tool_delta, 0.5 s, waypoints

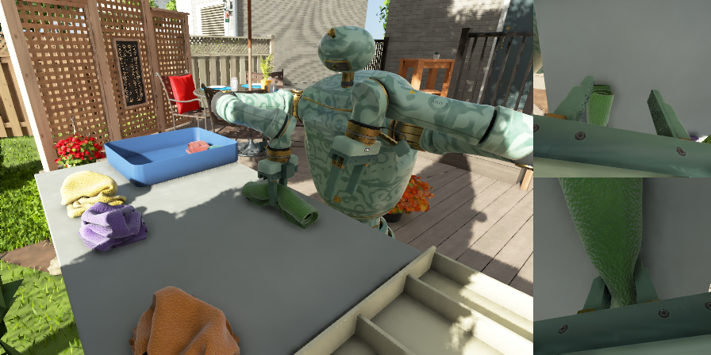R 34 395 778, 0 100 0, 72 0 70, 25. L 167 291 613, -22 98 -1, -75 -17 -64, 70. Base. Camera 1232, 0 39 92, 100 -1 0

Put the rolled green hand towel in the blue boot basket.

R527497425499500495498 L500500500 B500500500
